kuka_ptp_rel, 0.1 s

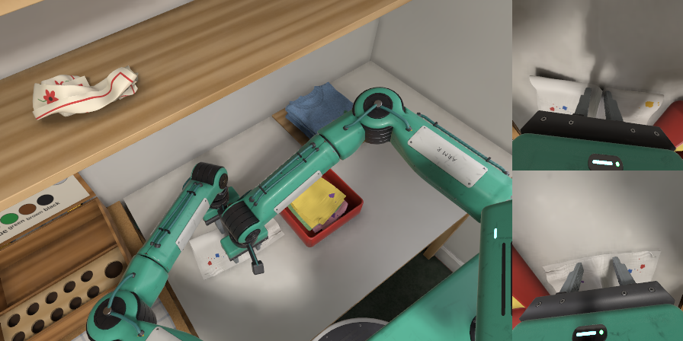R joints 96 -5 -110 89 91 -70 94, 496 153 35, 9 0 -100, 1 100 0, 57. L joints 78 32 -88 87 87 -91 -125, 604 156 15, -17 1 -99, -1 -100 -1, 26. Torso joints 550. Base. Camera 134 279 938, 52 -26 -81, -53 -84 -7

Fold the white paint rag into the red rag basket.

L: PTP_REL {A1 -0.05, A2 0.14, A3 0.07, A4 0.14, A5 -0.02, A6 0.14, A7 -0.05}
L: GRIP(23.6)
